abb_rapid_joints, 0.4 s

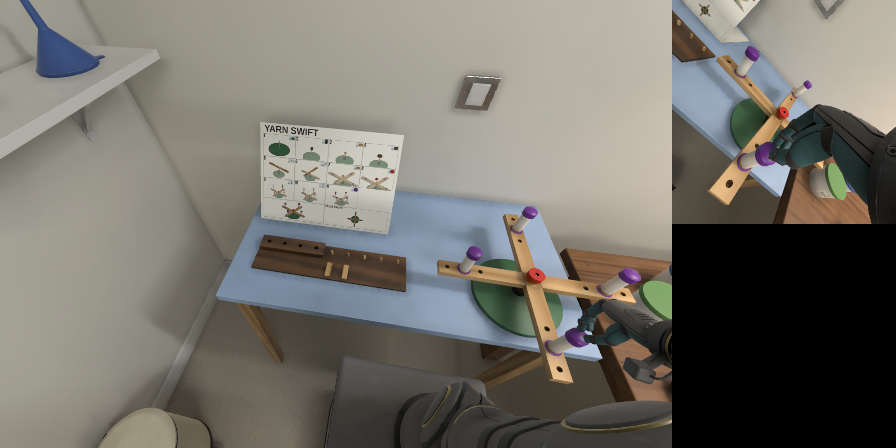R joints 34 -14 -35 131 35 52 -89, 252 -242 193, 2 0 -100, 100 1 2, 6, tips 13 30 105, 17 47 105, 4 50 105. Torso joints 515. Base. Camera 15 171 683, 64 11 -76, 17 -99 0
MoveAbsJ [33.8,-14.4,-34.5,130.5,35.1,52.3,-88.7], vmax, fine, tool0;
g_MoveTo 5.7;
Set_thumb [12.9,29.8,104.8];
Set_index [17.4,46.7,105.3];
Set_middle [3.6,49.5,105.4];
Set_torso [514.7];
Set_base [0.0,0.0,0.0];

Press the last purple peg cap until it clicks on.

MoveAbsJ [33.4,-13.8,-36.8,132.7,38.2,51.0,-93.5], vmax, fine, tool0;
g_MoveTo 2.8;
Set_thumb [12.9,31.4,104.9];
Set_index [17.4,47.0,104.8];
Set_middle [3.6,47.7,104.9];
Set_base [0.2,0.0,0.0];
